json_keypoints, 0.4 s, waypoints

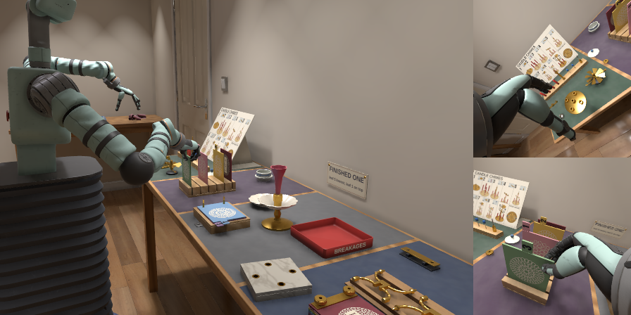R 492 -67 953, 15 56 -81, 99 -13 10, 6, tips 13 29 104, 18 48 105, 3 48 105. L 378 414 1104, 0 0 -100, -100 0 0, 81, tips 13 10 103, 18 -89 104, 3 -90 105. Base. Camera -22 -1409 1289, 46 86 -23, 88 -47 0
{"right": {"points": [473.3, -134.2, 1051.1, 478.8, -65.3, 952.1, 504.8, -68.7, 954.7], "thumb": [12.6, 28.9, 104.1], "index": [17.6, 48.0, 105.1], "middle": [3.4, 47.8, 104.8]}, "left": {"points": [378.4, 414.2, 1224.4, 328.1, 414.2, 1104.4, 428.7, 414.1, 1104.4], "thumb": [12.7, 10.4, 103.3], "index": [17.8, -89.1, 104.3], "middle": [3.4, -89.5, 105.2]}, "base": [0.0, 0.0, 0.000]}

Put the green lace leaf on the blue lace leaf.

{"right": {"points": [473.3, -134.1, 1051.1, 481.9, -65.7, 952.4, 501.6, -68.3, 954.4], "thumb": [13.2, 35.2, 103.2], "index": [17.6, 42.2, 105.3], "middle": [3.4, 42.7, 104.9]}, "left": {"points": [378.3, 414.1, 1224.5, 327.9, 414.1, 1104.5, 428.5, 414.0, 1104.5]}, "base": [0.0, 0.1, 0.000]}
